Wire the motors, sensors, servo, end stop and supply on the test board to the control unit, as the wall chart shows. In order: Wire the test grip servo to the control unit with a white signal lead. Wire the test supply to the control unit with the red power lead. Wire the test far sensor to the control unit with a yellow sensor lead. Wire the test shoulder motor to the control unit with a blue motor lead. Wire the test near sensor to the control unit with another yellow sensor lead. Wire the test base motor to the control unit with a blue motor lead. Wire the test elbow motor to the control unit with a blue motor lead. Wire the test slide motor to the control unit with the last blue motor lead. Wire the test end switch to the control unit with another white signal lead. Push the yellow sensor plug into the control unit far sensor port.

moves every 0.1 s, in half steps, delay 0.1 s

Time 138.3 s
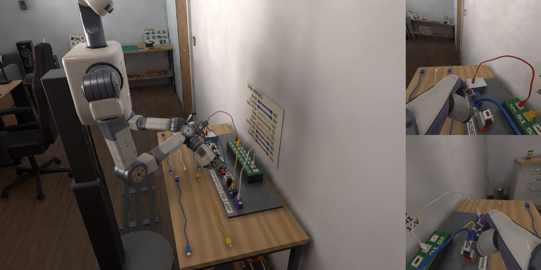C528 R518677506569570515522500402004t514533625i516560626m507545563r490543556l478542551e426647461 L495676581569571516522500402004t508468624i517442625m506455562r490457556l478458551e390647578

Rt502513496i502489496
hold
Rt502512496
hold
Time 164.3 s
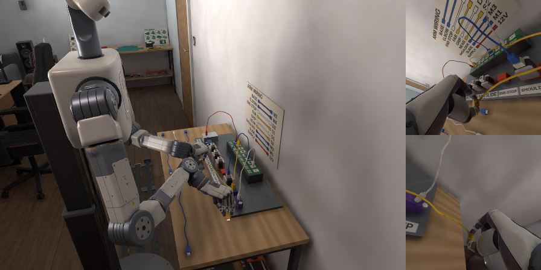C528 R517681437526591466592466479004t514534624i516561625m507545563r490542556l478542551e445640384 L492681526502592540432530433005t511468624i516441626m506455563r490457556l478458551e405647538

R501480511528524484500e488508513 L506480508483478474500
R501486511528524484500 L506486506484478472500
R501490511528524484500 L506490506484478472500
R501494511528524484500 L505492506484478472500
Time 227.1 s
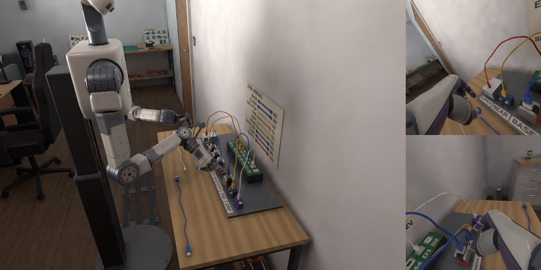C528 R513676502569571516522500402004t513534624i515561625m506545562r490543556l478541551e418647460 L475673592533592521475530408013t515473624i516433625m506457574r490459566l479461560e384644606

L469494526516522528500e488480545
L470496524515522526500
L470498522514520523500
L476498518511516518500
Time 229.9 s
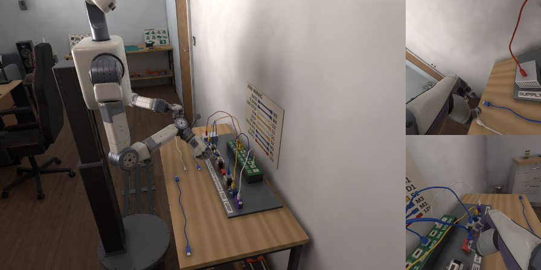C528 R508676526569571516522500402004t513534624i515561625m506545562r490543556l478541551e412647484 L458671624512594533445534423013t515473624i516433625m506457574r490459566l479461560e375638644

hold
hold
hold
hold
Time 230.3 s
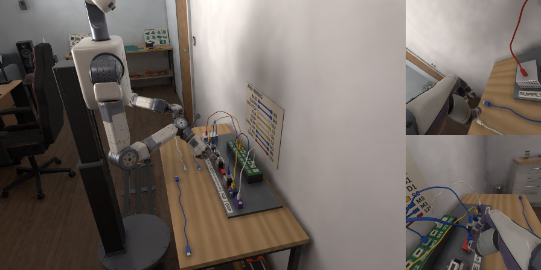C528 R508676527569571515522500402004t513534624i515561625m506545562r490543556l478541551e412647484 L458672625512594532445534423013t515473624i516433625m506457574r490459566l479461560e375638644

hold
hold
R496482505
R493460508
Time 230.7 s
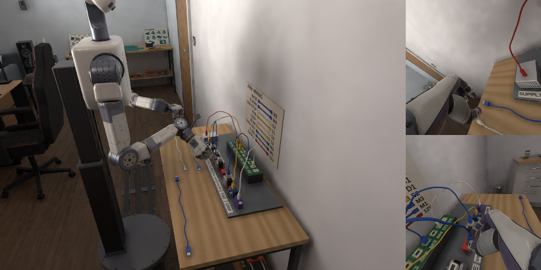C528 R508676527569571516522500402004t513534624i515561625m506545562r490543556l478541551e412647484 L458672625512594532445534423013t515473624i516433625m506457574r490459566l479461560e375638644

R490428514
R487404521e511502520
R484390524e521502527
R486386525t502514496i502487496e529500534
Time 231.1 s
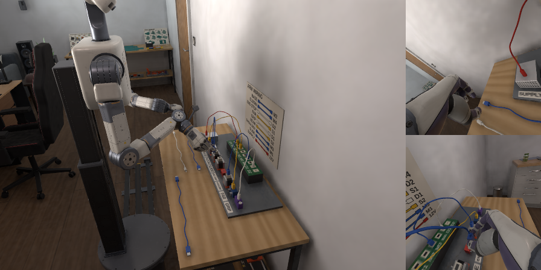C528 R506663529569571516522500402004t513534624i515561625m506545562r490543556l478541551e413647487 L458671625512594533445534423013t515473624i516433625m506457574r490459566l479461560e375638644

R500388527t503516495i503484495e540498546
R517394533t503518494i503482493e557494560
R549416538t503520493i503480492e574486565
R577440543t503518494i503482493e583478563
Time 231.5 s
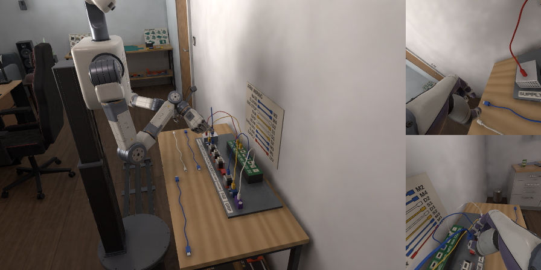C528 R505641535569571516522500402003t513534624i516560625m506545562r490543556l478541551e420647496 L458671625512594533445534423013t515473624i516433625m506457574r490459566l479461560e375638644

R600468542t502511497i502490497l500501499e586472554
R609488540e592468535
R612498537t503514496i502487496e593462525
R608504536t503516494i502485494e590456515
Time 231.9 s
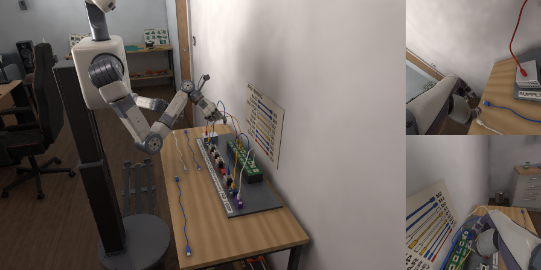C528 R523633543569571515522500402004t513534625i516561625m506545562r490543556l478542551e438642507 L458672625512594532445534423013t515473624i516433625m506457574r490459566l479461560e375638644

R603518534t503519494i502482493e578456512
R592536528t503521493i503480492e561462513
R571558522t503523491i504478491e542472500
R546576514t504524490i504477490e525484495
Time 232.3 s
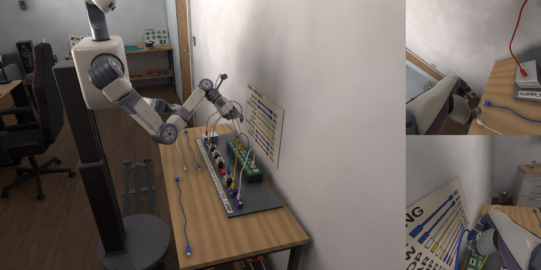C528 R543636550569571515522500402003t513534625i516560625m506545562r490543556l478542550e454633510 L458672625512594533445534423013t515473624i516433625m506457574r490459566l479461560e375638644

R524586505e504498493
R508588500t504523491e489508496
R498586499t507521492e484512497
R496584501t511520493i494478490
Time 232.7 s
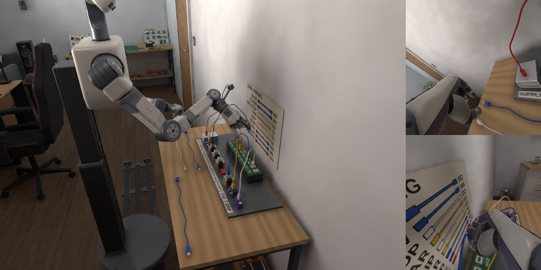C528 R550652552569571515522500402000t509538623i526558625m506545562r490543556l478542550e456632510 L458672625512594533445534423013t515473624i516433625m506457574r490459566l479461560e375638644

R496580499t513517494i494480490
R496576499t514511497i494486494
R496570499t512509498i497491496
R496564499i500492497e502498501
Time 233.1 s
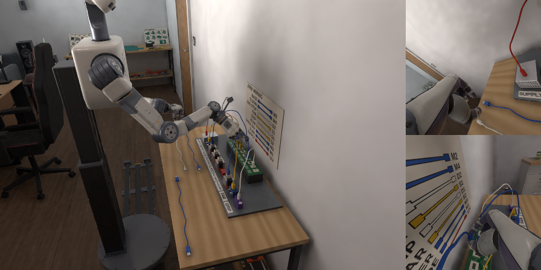C528 R549667552569571515522500402003t513534624i517559625m506545562r490543556l478542550e453633511 L458672625512594532445534423013t515473624i516433625m506457574r490459566l479461560e375638644

R496554499t501514496i501490497e510494495
R496544499t499513496e509494497
R498532499t498511497i501490497
R498518499
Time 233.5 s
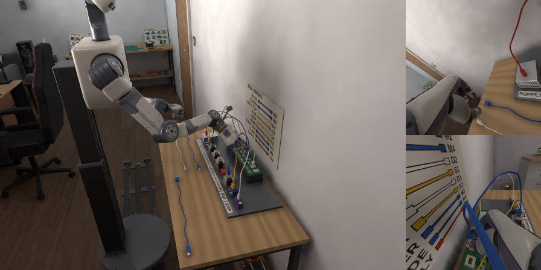C528 R549679552569571515522500402004t518534625i516562625m506545562r490543556l478542550e454633511 L458672625512594532445534423013t515473624i516433625m506457574r490459566l479461560e375638644

R500508500
Ri502489496
R500500500
hold
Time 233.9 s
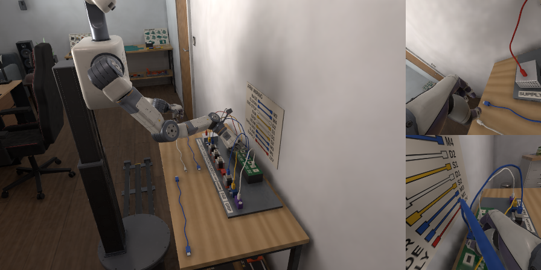C528 R548681552569571516522500402004t517534625i515561625m506545562r490543556l478542550e454633511 L458672625512594532445534423013t515473624i516433625m506457574r490459566l479461560e375638644

hold
hold
R498502499496502501500
R498504499492504500500t499511496e511490512
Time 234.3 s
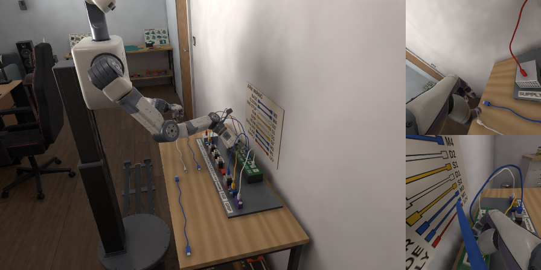C528 R548681552569571516522500402004t516534625i516561625m506545562r490543556l478542550e454633511 L458672625512594532445534423013t515473624i516433625m506457574r490459566l479461560e375638644

R499508502490504499500
R499510502e514488509
R499510502496502499500e511492504
R501508498e511494497
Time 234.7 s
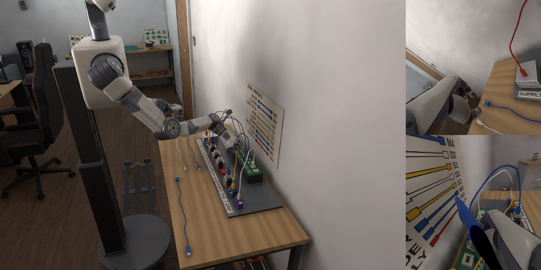C528 R548683552569571510520495402004t514534624i516561625m506545562r490543556l478542550e456631514 L458672625512594532445534423013t515473624i516433625m506457574r490459566l479461560e375638644

R499508497e509494499
R501506498e507494498
R499508502e508494500
R499508502e508496500
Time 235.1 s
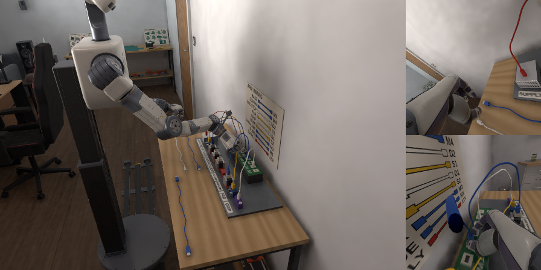C528 R548684551570571509519494402004t514534624i516561625m506545562r490543556l478542550e458629513 L458671625512594532445534423013t515473624i516433625m506457574r490459566l479461560e375638644

hold
Rt502513497i502489497
Rt502515496i502486496
Rt502518494i502484494
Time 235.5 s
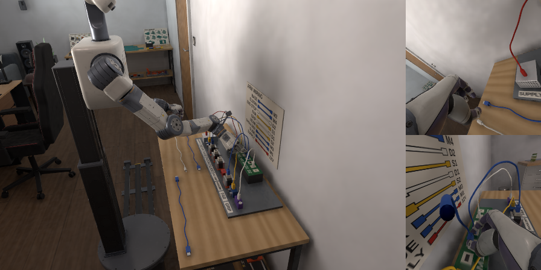C528 R548685552570571509519494402004t514534624i516561625m506545562r490543556l478542550e459629513 L458671625512594532445534423013t515473624i516433625m506457574r490459566l479461560e375638644

Rt502520493i502482493
Rt502522492i503480492
R501508498t504529487i505473488
R501514498t504530486i505472487
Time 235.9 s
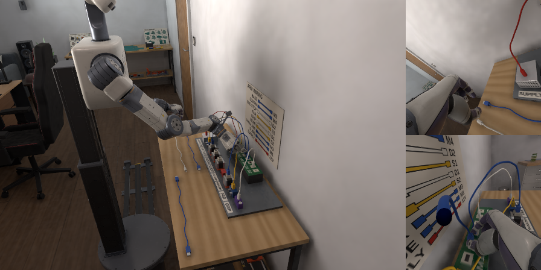C528 R548685552570571509519494402003t514534625i516560625m506545562r490543556l478542550e459629513 L458671625512594532445534423013t515473624i516433625m506457574r490459566l479461560e375638644

R501518498t504531486e506494502
R499522497i505471486e510492503
R499526496e508492502
R500530494501500504500e505496506
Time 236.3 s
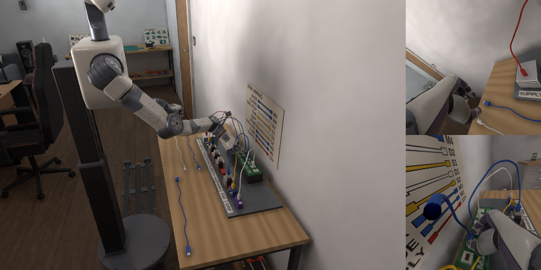C528 R548685552571570509519493402003t515535624i517560625m506545562r490543556l478542550e460628514 L458671625512594532445534423013t515473624i516433625m506457574r490459566l479461560e375638644

R500532494t504531486i505473487e503496505
R500532492e505496504
Re503498503
hold
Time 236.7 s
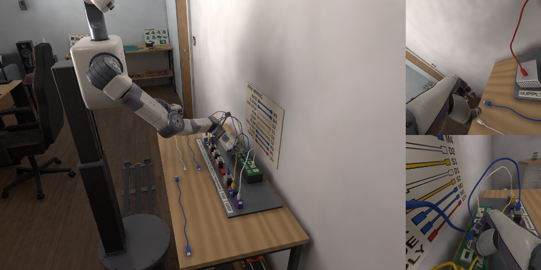C528 R548686553571570510520494402004t515533625i516558624m506545562r490543556l478542550e461627514 L457671625513594532445534423013t515473624i516433625m506457574r490459566l479461560e375638644

hold
hold
hold
hold
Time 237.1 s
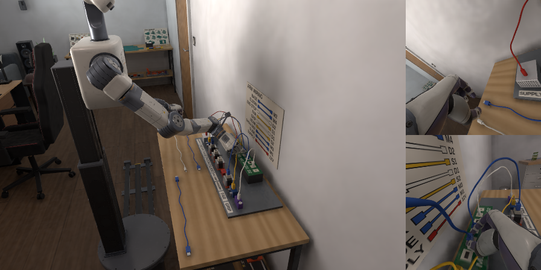C528 R548686553571570510520494402004t515532625i516558623m506545562r490543556l478542550e461626513 L457671625513594532445534423013t515473624i516433625m506457574r490459566l479461560e375638644

R505510491
R505496491
R507494492
hold
hold
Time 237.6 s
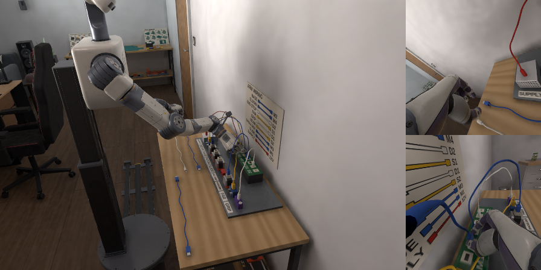C528 R548685552570571510520494402003t515533625i516559624m506545562r490543556l478542550e462627511 L458672625512594532445534423013t515473624i516433625m506457574r490459566l479461560e375638644

R498500499
Rt503528488i505475489
Rt502520493i503482494m500501500r500501499
Rt501515496i502487496
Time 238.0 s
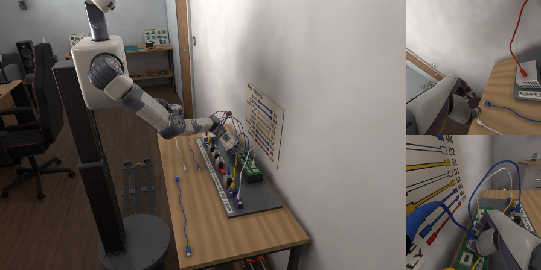C528 R548685551569571510520494402003t515534624i516560624m506545562r490543556l478542550e462627512 L458671625512594532445534423013t515473624i516433625m506457574r490459566l479461560e375638644

hold
Rt501515495i502485494
Rt501514495i502485495
Rr500500501
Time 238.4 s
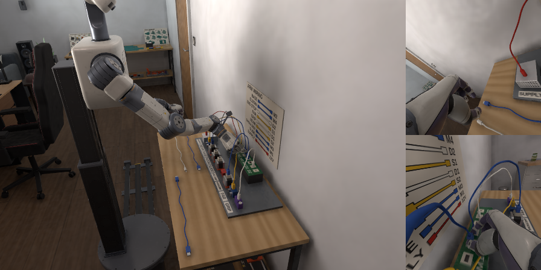C528 R548685551569571510520494402004t515534625i516561625m506545562r490544555l478542550e462627512 L458671625512594532445534423013t515473624i516433625m506457574r490459566l479461560e375638644

Rt501514496i502486496
R500500500t501513496i502487495
R500498500502500501500t501514496i502486495
R502498501506500502500t501512497i502487496
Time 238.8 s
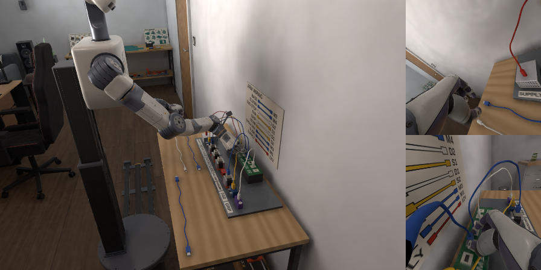C528 R548685551569571510520494402004t514534625i516560625m506545562r490544556l478542550e462627511 L458671625512594532445534423013t515473624i516433625m506457574r490459566l479461560e375638644

R502502501506500500500i502488496
R503506499
R501508498
R500512500t501513496i502487496
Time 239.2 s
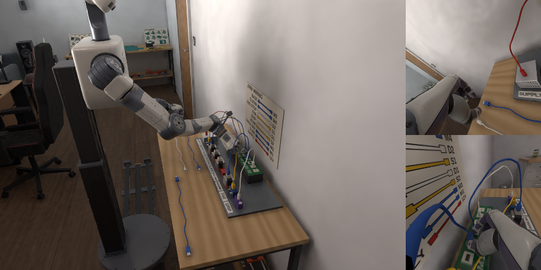C528 R548685552569571512520497402005t514533625i516560625m506545562r490544556l478542550e462627511 L458671625512594532445534423013t515473624i516433625m506457574r490459566l479461560e375638644

Rt501516495i502485495
Rt501518494i503483494
R501510496t501521492i503481492
Rt502523491i504479491
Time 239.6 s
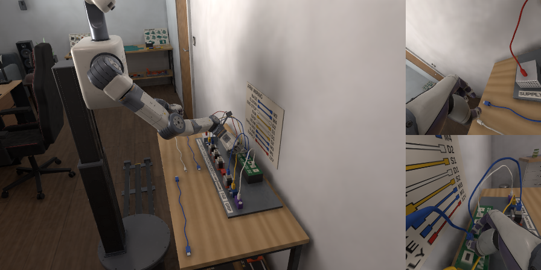C528 R548685552570571512520497402005t515533625i516559625m506545562r490544556l478542550e461627511 L458671625512594532445534423013t515473624i516433625m506457574r490459566l479461560e375638644

Rt502526490i504477490
R501508498i503478490
R503498497
R501494496t504525490
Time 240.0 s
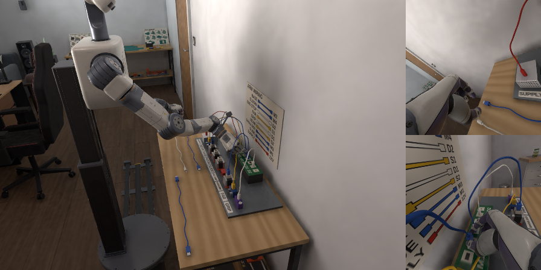C528 R548686552570571512520497402004t514533625i518559625m506546562r490544556l478542550e461627511 L458671625512594532445534423013t515473624i516433625m506457574r490459566l479461560e375638644

R501496496
R501496498t505522492i504481492
Rt504514496i502488496r500500499
Rt503512497i501490497
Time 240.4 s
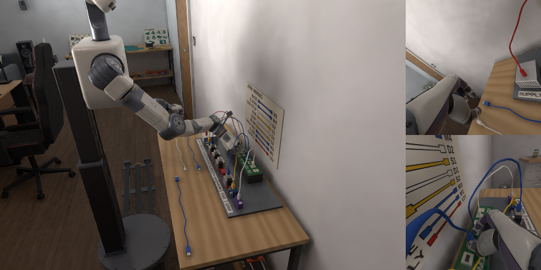C528 R549685551569571512520497402004t513533625i516559625m506546562r490544556l478542550e461627510 L458672625512594532445534423013t515473624i516433625m506457574r490459566l479461560e375638644

hold
hold
Rt502512497
hold
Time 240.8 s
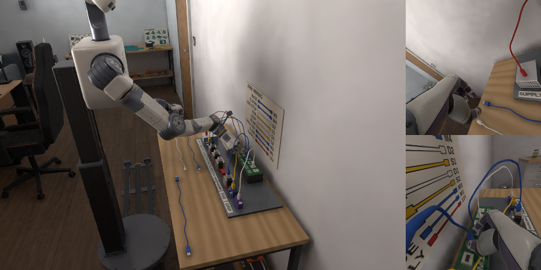C528 R548685551569571512520497402005t514533625i516560625m506546562r490543555l478542550e461627510 L458671625512594532445534423013t515473624i516433625m506457574r490459566l479461560e375638644

R500500500502500501500
R500500500506500500500
R500502500513500498500
R500506500
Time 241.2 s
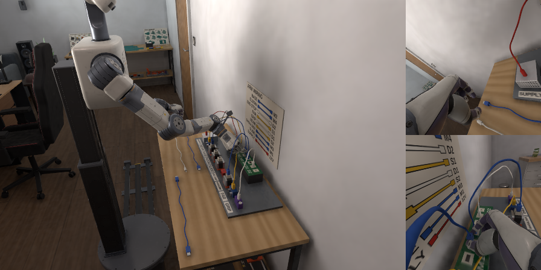C528 R548685552569571513520499402005t515533625i516560625m506546562r490543555l478542550e461627510 L458672625512594532445534423013t515473624i516433625m506457574r490459566l479461560e375638644

R500508500
R498508499t502511497i502488496
R498510499t501512496i502487495
Rt501515495i503485494
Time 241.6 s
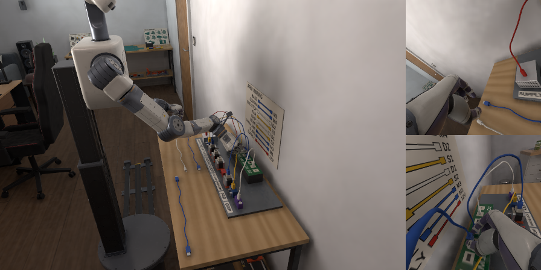C528 R549685552570569516520503402005t515533625i516560625m506546562r490543555l478542550e461628508 L458671625512594532445534423013t515473624i516433625m506457574r490459566l479461560e375638644

R500510500t501518494i503483493
Rt502521493i503482493
Rt502523492i503480492
Rt502526490i504478490
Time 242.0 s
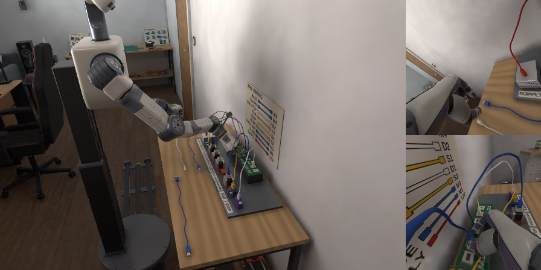C528 R548686552570569516520503402005t515532625i516559624m506546562r490543555l478542550e461628509 L458671625512594532445534423013t515473624i516433625m506457574r490459566l479461560e375638644

R500506500
R500500500t502525491
R501498498501500503500
R501498496501500504500
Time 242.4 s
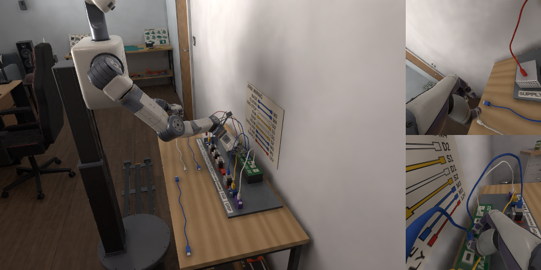C528 R548685552570569516520503402004t515533625i516559624m506546562r490543555l478542550e461628508 L458672625512594532445534423013t515473624i516433625m506457574r490459566l479461560e375638644

R499498496t502519494i503483493
Rt501511497i502490497
R501500498499500502500
hold
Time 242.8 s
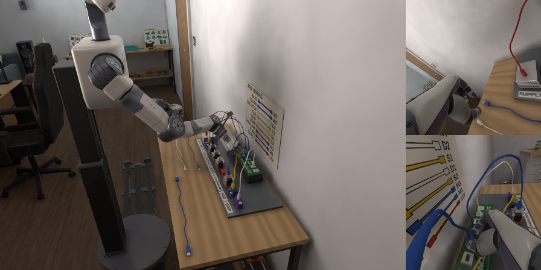C528 R548685551569571516520504402005t514532625i516559625m506546562r490543555l478542550e461628507 L458672625512594532445534423013t515473624i516433625m506457574r490459566l479461560e375638644

hold
hold
R500502500
R500506500
R500508500
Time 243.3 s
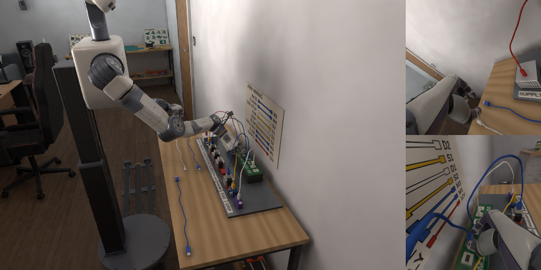C528 R548685551568571516520504402005t515533625i516560625m506546562r490543555l478542550e461628508 L458672625512594532445534423013t515473624i516433625m506457574r490459566l479461560e375638644

R500510500t501513496i501487495
R501510498t501515495i502485494
Rt502518494i503483493
Rt502522493i503482493
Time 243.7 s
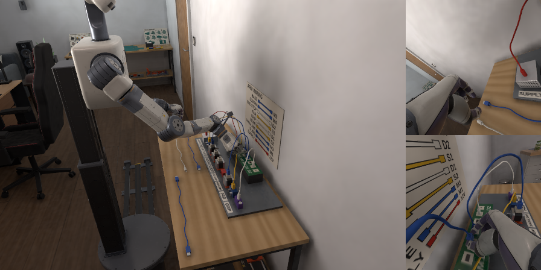C528 R548686551569571516520504402005t515532625i516559624m506546562r490543555l478542550e461628508 L458671625512594532445534423013t515473624i516433625m506457574r490459566l479461560e375638644

Rt502524492i503480492
Rt503526490i504478490
R501506498
R501504498
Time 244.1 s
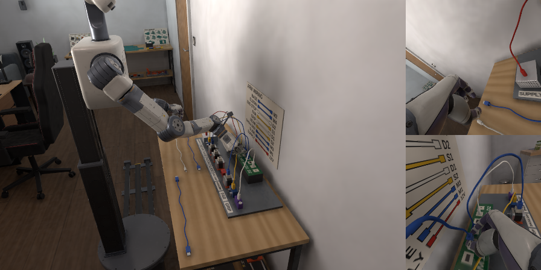C528 R549686551569571516520504402005t515532625i516558624m506546562r490543555l478542550e461628508 L458671625512594532445534423013t515473624i516433625m506457574r490459566l479461560e375638644

R501502498t502525491
R500502500502500501500
R498502499506500502500
R498502499506500502500
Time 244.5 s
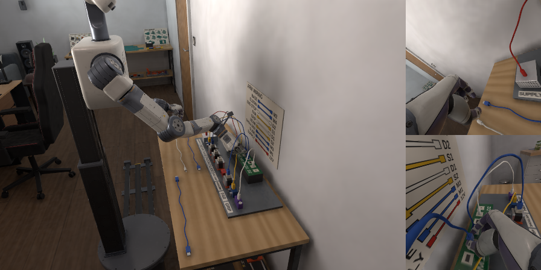C528 R549685551568571517520504402004t514532625i516558624m506546562r490543555l478542550e461628508 L458672625512594532445534423013t515473624i516433625m506457574r490459566l479461560e375638644

R500504500504500501500
R500508500
R500510500502500501500e504498499
hold
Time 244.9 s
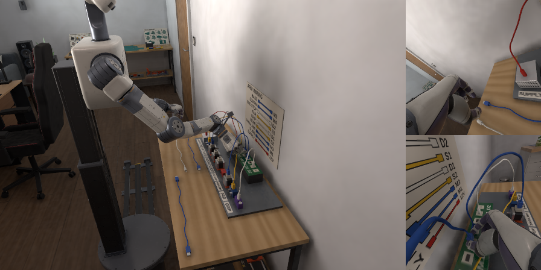C528 R548686551568571519520507402004t514532625i516558624m506546562r490543555l478542550e461628507 L458671625512594532445534423013t515473624i516433625m506457574r490459566l479461560e375638644

hold
hold
Rt504530488i505474487
R503508499t504532487i505473486
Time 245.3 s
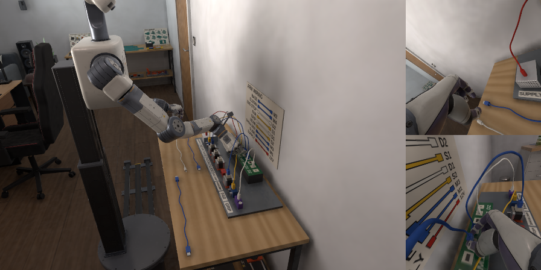C528 R548686551568571519520507402005t514532625i516558624m506546562r490543555l478542550e461628506 L458671625512594532445534423013t515473624i516433625m506457574r490459566l479461560e375638644

R501512498
R501514498i505472486
R501518498
R501520498
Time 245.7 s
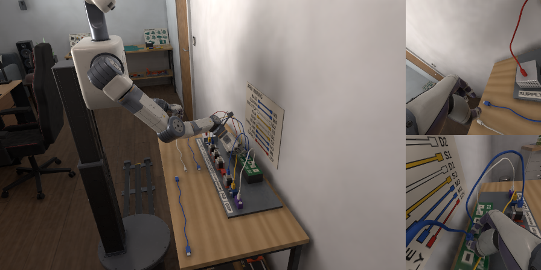C528 R548686551568570519520508402004t514532625i517558624m506546562r490543555l478542550e461628506 L458671625512594532445534423013t515473624i516433625m506457574r490459566l479461560e375638644

hold
hold
Rt505534486i505475487
hold
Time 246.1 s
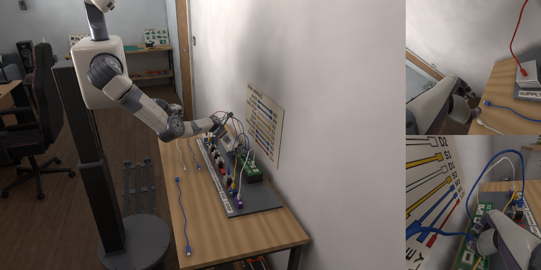C528 R549686551569570519520507402005t514531625i517556624m506546562r490543555l478542550e461628507 L458671625512594532445534423013t515473624i516433625m506457574r490459566l479461560e375638644

hold
R499518496
R499516496t505532487i504477489
R501506496t505531488i504478490
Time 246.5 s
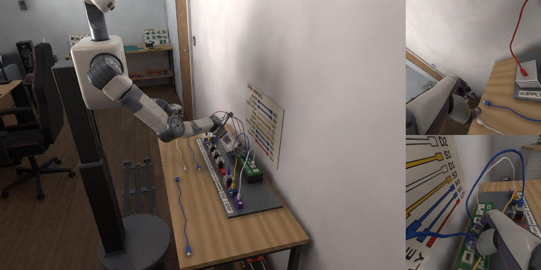C528 R549686551569570519520507402005t514531625i517556623m506546562r490543555l478542550e461628507 L458671625512594532445534423013t515473624i516433625m506457574r490459566l479461560e375638644

R501498496t505530488i504479490
R503494499t504529489
R499494502i504479490
R499494502t504527490i504480491
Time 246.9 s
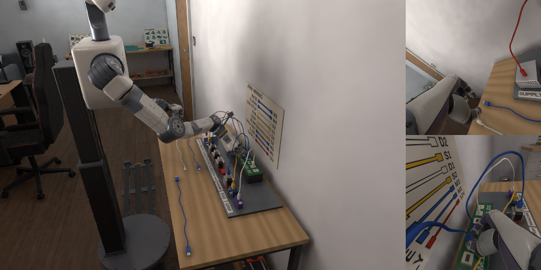C528 R549686551568571519520508402005t514531625i516557624m506546562r490543555l478542550e461628506 L458672625512594532445534423013t515473624i516433625m506457574r490459566l479461560e375638644

Rt503520494i502487495
Rt503514496i501492497
R500500500
hold
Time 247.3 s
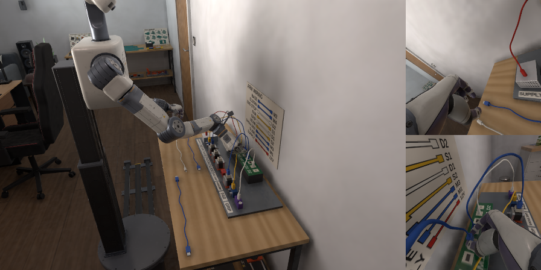C528 R548685551568571519520508402005t515532625i516559624m506546562r490543555l478542550e461628506 L458671625512594532445534423013t515473624i516433625m506457574r490459566l479461560e375638644

Rt501512497
hold
hold
hold
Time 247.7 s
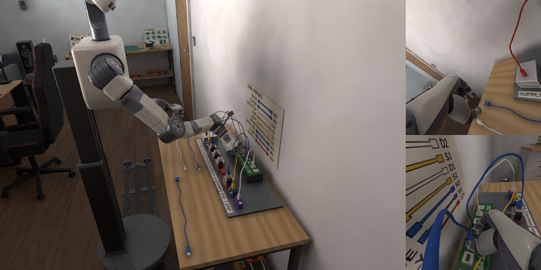C528 R548685551568571519520508402005t516532625i516559625m506546562r490543555l478542550e461628506 L458671625512594532445534423013t515473624i516433625m506457574r490459566l479461560e375638644

hold
hold
hold
R500504500
R500506500
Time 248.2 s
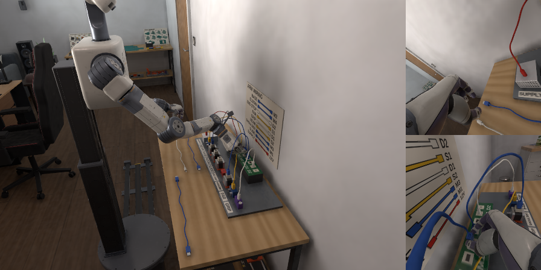C528 R548685551568571519520508402005t516532625i516559625m506546562r490543555l478542550e461628506 L458672625512594532445534423013t515473624i516433625m506457574r490459566l479461560e375638644

R499508502
R499508502
R500508500t500512496i502489496
hold
